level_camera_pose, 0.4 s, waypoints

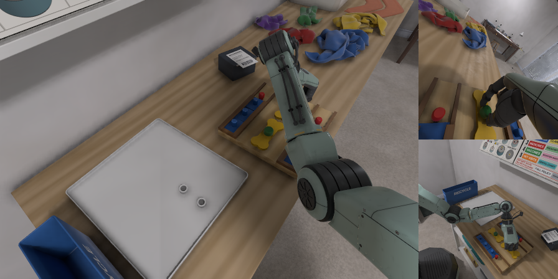R 260 515 572, 1 100 0, 92 0 39, 2, tips 2 40 149, 35 68 150, 8 54 84, -13 50 75. Base. Camera 573, -2 78 63, 100 3 0
R565629393501600500592500539002t500500500i500500500m500500500r500500500 B500500500

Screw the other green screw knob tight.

R565629393501600500592499539000t516506498i491497497m500500499r500500499
